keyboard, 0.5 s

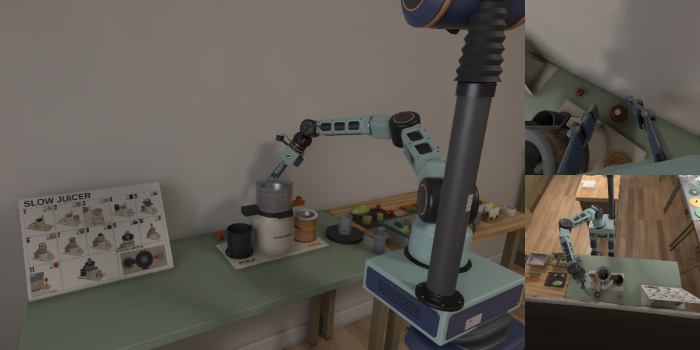R 36 453 1402, -54 82 18, 34 1 94, 64. Base. Camera 1401, 0 29 96, 100 -1 0

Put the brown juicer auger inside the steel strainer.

> a2 f75 w1 i1 q2 j1
